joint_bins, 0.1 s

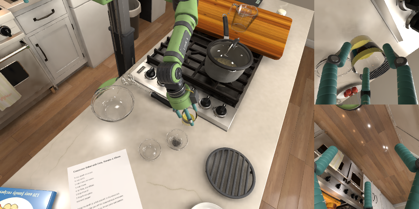R joints 114 9 -84 87 -67 101 -98, 412 35 1271, 0 0 -100, 0 100 0, 102. L joints 21 90 -44 76 67 -70 71, 309 711 991, -12 44 -89, -95 20 23, 63. Torso joints 855. Camera 691 776 1589, -49 -27 -83, -55 83 5

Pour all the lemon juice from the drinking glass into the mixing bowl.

128 128 128 128 128 128 128 255 133 125 135 138 124 110 139 107 128
